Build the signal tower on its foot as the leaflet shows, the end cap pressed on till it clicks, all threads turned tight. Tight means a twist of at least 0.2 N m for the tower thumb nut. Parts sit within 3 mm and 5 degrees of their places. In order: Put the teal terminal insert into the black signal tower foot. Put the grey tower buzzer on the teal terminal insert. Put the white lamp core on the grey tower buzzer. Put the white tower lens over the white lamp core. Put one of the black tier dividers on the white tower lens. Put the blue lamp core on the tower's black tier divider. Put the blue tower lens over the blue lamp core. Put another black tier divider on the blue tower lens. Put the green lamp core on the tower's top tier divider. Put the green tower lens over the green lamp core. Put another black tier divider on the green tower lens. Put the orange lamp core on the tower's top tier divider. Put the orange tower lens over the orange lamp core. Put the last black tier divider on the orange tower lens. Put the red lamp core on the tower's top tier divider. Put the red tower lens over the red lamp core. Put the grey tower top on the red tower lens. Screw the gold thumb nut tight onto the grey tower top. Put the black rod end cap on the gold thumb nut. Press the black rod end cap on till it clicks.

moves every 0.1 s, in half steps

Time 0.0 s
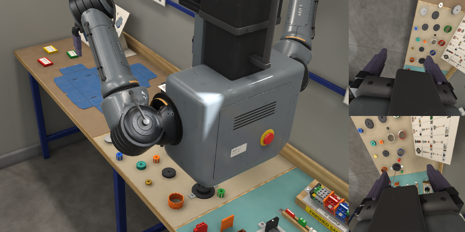C534 R539683623500600500581500558094e608601598 L439668597500600500581500558094e456601522

hold
R500494500 L500494500
R500480500e500482500 L500480500e500482500
R500466500e500464500 L500466500e498464501
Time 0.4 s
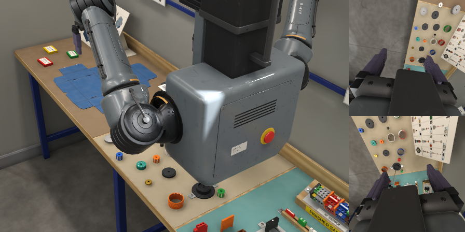C534 R539681623500600500581500558094e608599598 L439666597500600500581500558094e456600522

R501460502e501458502 L498460501e497458499
R500468500e501464502 L500468500e498464501
R500480500e501478502 L500480500e498478501
hold
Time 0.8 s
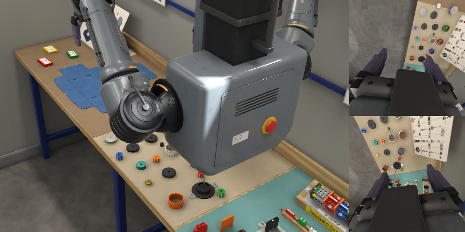C534 R539674623500600500581500558094e608592598 L439659597500600500581500558094e456592522

hold
hold
hold
hold
B500501499
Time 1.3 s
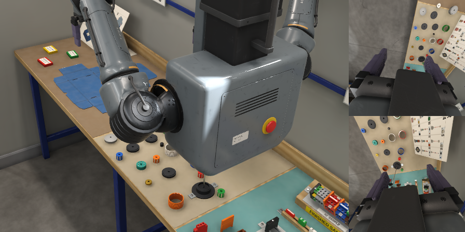C534 R539674623500600500581500558094e608592598 L439659597500600500581500558094e456592522

B500503495
B501506489
B502509483
B502512477
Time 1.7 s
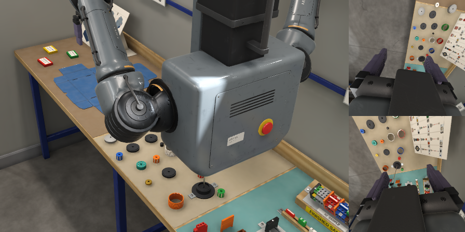C534 R541674622500600500584500555094e609592595 L441659600500600500584500555094e455592524

B502515472
B503517467
B504520462
R500500500 B505523456
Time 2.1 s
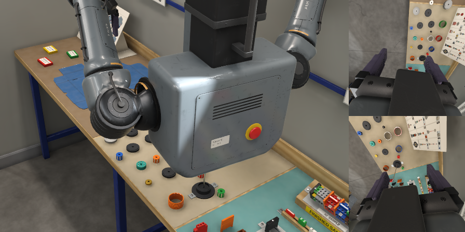C534 R548674618500600500589500545094e613592585 L446659607500600500589500545094e452592529

B505526451
B505528447
B506530443
B507532439
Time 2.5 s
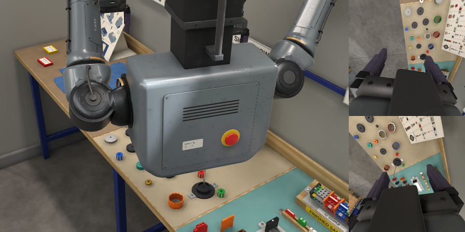C534 R558674610500600500595500530094e616592568 L455659617500600500595500530094e448592539

B507534435
B507536431
B508538428
B509539426
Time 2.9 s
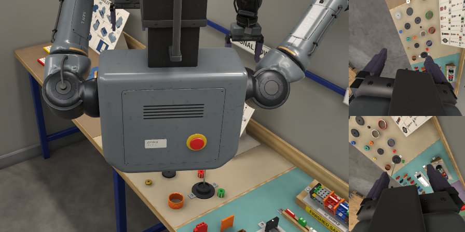C534 R568674598500600500600500509094e615592545 L469659627500600500600500508094e445592552

B509540424
B509541421
B509542419
B510543418
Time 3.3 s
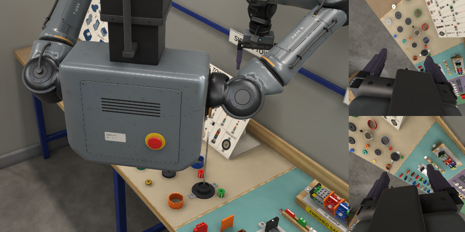C534 R576674583500600500599500484094e609592519 L487659634500600500599500484094e446592567

B510544417
B510544416
B510544416
B510544417
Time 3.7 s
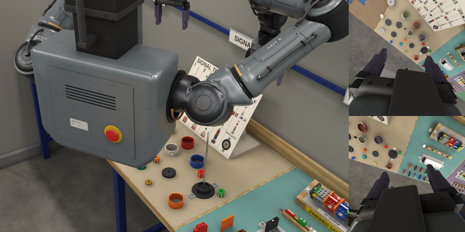C534 R580674564500600500591500459094e596592495 L508659637500600500591500459094e450592583

B510543418
B510542418
B509542419
B509541421
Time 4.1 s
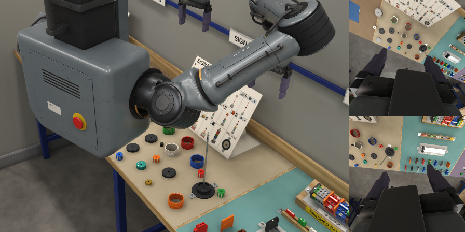C534 R579674546500600500578500437094e577592475 L527659635500600500578500437094e459592597

B509540423
B508539426
B508538429
B508536432
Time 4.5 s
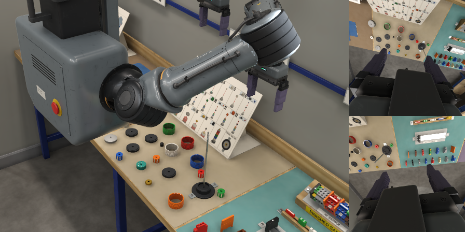C534 R575674531500600500562500421094e556592461 L544659629500600500562500421094e469592607

B507534435
B506532439
B506529444
B506527448
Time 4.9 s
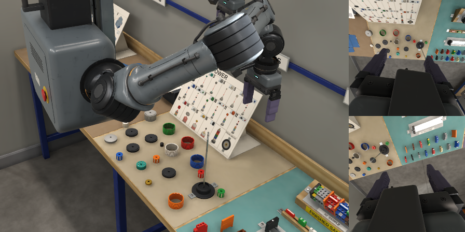C534 R569674520500600500548500412094e537592454 L555659622500600500548500412094e479592614

B505525452
B504523457
B503520463
B503517468
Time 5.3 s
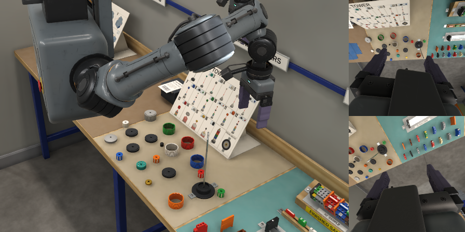C534 R564674512500600500536500407094e523592451 L564659615500600500536500407094e487592617

B503514473
B502511478
B501508484
B501505490
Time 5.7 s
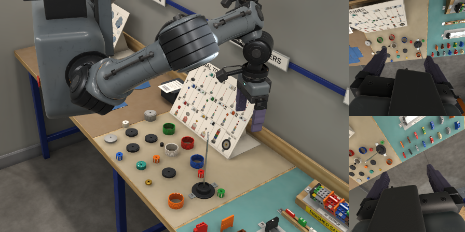C534 R560674508500600500529500404094e515592450 L568659610500600500529500404094e491592619

B500503496
hold
hold
hold
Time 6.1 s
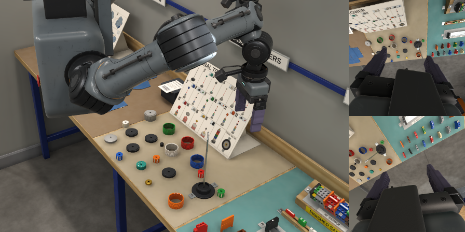C534 R560674508500600500529500404094e514592450 L568659610500600500528500404094e491592619

L493510499499502498462
L484524498500502496500
L471544498501506493500e475494572
L460562494500508491500e469500588
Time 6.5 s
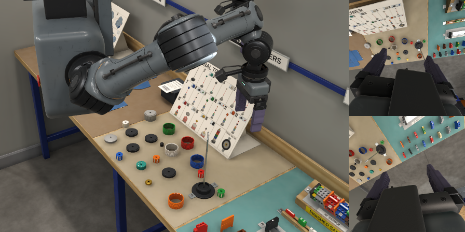C534 R560674508500600500529500404094e514592450 L563666610504600501525500403087e488592629

L449574490499510487500e469512597
L445580490498512486500e471522592
L442584489498512486500e474528579
L442584489498512486500e479530564
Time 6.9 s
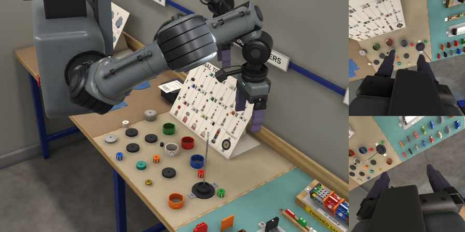C534 R560674508500600500529500404094e514592450 L553682608514599499518497402056e482596649

L442586489501512487500
L442584489501512487500
L442584489498512486500
L441584491498512486500
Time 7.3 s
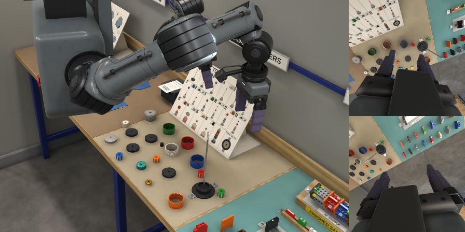C534 R560674508500600500529500404094e514592450 L538703605526596496507494400056e479604660

L443584490501510487500e502560539
L444584488501510487500e507576536
L442584489500512485500e502574534
L443582490500512485500e500588533
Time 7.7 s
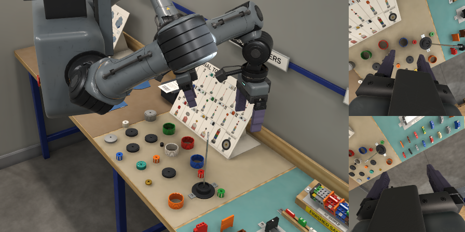C534 R560674508500600500529500404094e514592450 L525722603536593494498494400056e480619668

L443584490500512485500e495594533
L444584488500512485500e484606533
L442584489500512485500e474608534
L444582488498512486500e448612536
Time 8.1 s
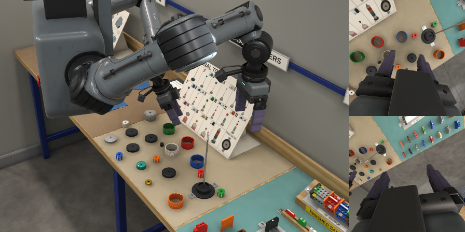C534 R560674508500600500529500404094e514592450 L513740600546588489488494401056e477641675

L449574490499510487500e438602537
L452566491500510489500
L457562491499510487500e425574527
L459560492499508487500e418578522
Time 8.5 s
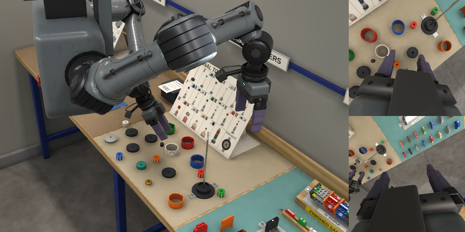C534 R560674508500600500529500404094e514592450 L502755598552584486481495402056e463661682

L462556493500508489500e425578509
L461560491499510487500e435580496
L455570492500510485500e436588485
L450572492499510483500e430588476
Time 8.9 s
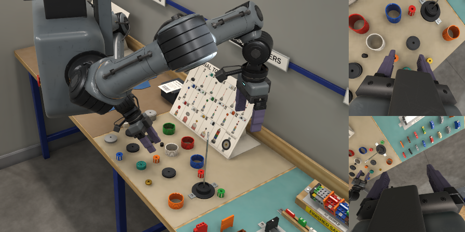C534 R560674508500600500529500404094e514592450 L492770596557580482474497403056e448679682

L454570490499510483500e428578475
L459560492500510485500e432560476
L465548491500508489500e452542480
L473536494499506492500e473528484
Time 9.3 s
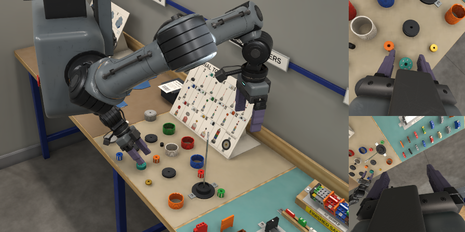C534 R560674508500600500529500404094e514592450 L483782595563575478468499405056e434693677

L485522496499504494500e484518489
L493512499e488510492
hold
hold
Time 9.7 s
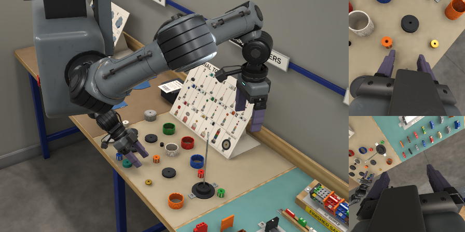C534 R560674508500600500529500404094e514592450 L481785594564573478467500406056e431695675

hold
L499500498
L494496501
L487488501
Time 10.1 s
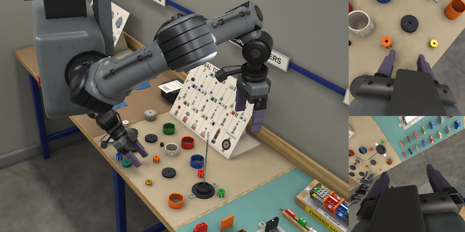C534 R560674508500600500529500404094e514592450 L480784594564573477467500406056e431695676

L472482506
L451480509e457490511
L443490510e448494506
L449510510
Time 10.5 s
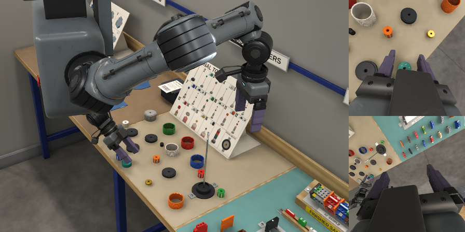C534 R560674508500600500529500404094e514592450 L470781596564574478467500406056e423693677

L466520507
L481518502
L490510502
L496504502
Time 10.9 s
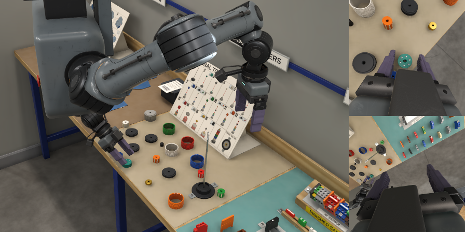C534 R560674508500600500529500404094e514592450 L466785597564573478467500406056e421694677

hold
hold
L504508498
L506514499
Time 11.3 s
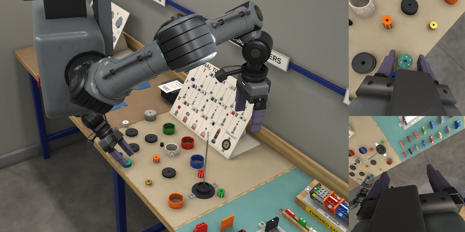C534 R560674508500600500529500404094e514592450 L467786597564573477467500406056e421695676

L504514500
L501512502500500500478
L500508500
L500504500
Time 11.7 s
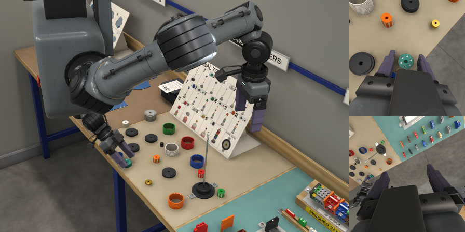C534 R560674508500600500529500404094e514592450 L467788597564573477467500406056e421696675

L500502500
hold
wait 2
L499500498500500500495
hold
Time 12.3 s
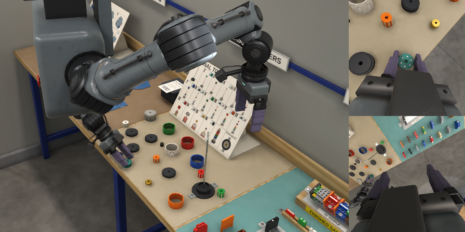C534 R560674508500600500529500404094e514592450 L467788597564573477467500406039e421696675

L500500500
hold
L501498502
L500488500
L502472499
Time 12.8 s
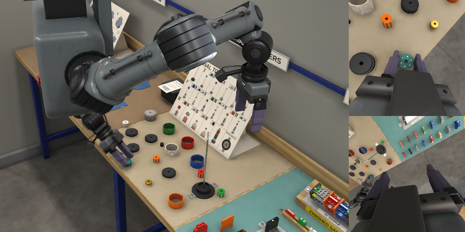C534 R560674508500600500529500404094e514592450 L467786597564573477467500406039e421695676

L507448497
L519428494e499474518
L538422483e513480514
L558422474e523490507
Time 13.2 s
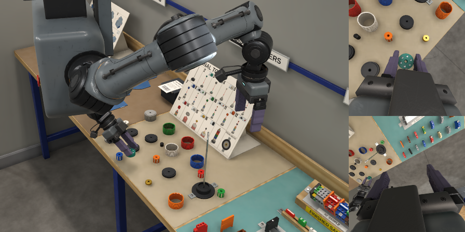C534 R560674508500600500529500404094e514592450 L473771594564573478467500406039e421691679

L569426469
L569428469
L569428469
L571426468499500498500
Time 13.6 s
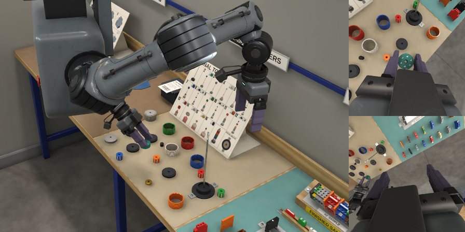C534 R560674508500600500529500404094e514592450 L488754587564573477467500406039e429691679

L571426468e560500493
L568432470
L551448477
L532464483
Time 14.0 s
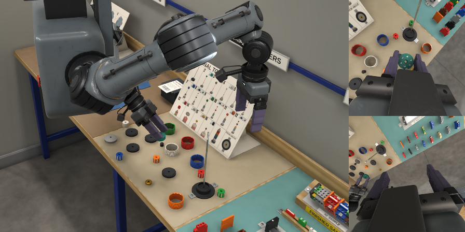C534 R560674508500600500529500404094e514592450 L501741581565573477467500406039e441689678

L525472487
L527474486
L525474487e517494499
L522476486e513510490
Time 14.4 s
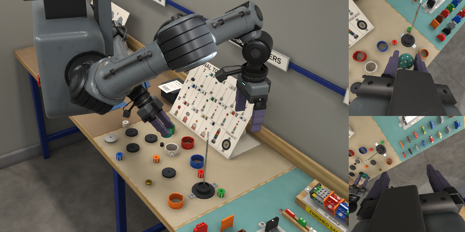C534 R560674508500600500529500404094e514592450 L506736579565572477467500406039e445687678

L519478489e508526474
L517482490e511544462
L518482492e525550447
L519482494501500502500e542546442
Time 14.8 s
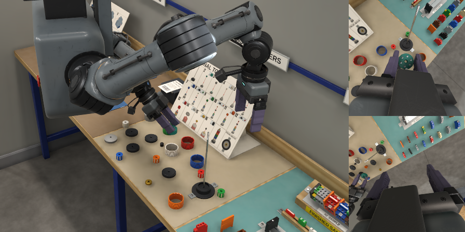C534 R560674508500600500529500404094e514592450 L511730576565572477467500406039e449696671

L519482494e556530444
L523482492e576502455
L528478490e607452474
L533474490e617406491
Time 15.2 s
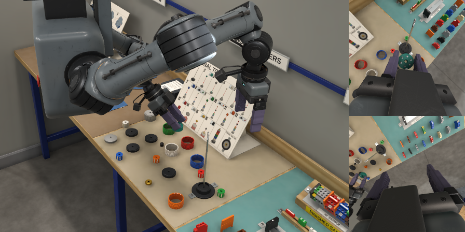C534 R560674508500600500529500404094e514592450 L516725574565572477467500406039e466695662

L531472491e597402492
L530470489e573418487
L540470482e560426482
L555470475e555426480
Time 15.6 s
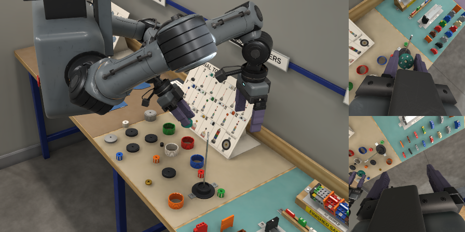C534 R560674508500600500529500404094e514592450 L525718570565573477467500406039e484676660

L560480473e544432480
L559492471e532440483
L554502474e519466485
L547508479
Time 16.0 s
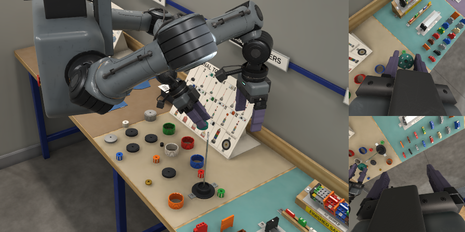C534 R560674508500600500529500404094e514592450 L537716565564573477467500406039e492664656

L535510484
L522508490
L511504495
hold
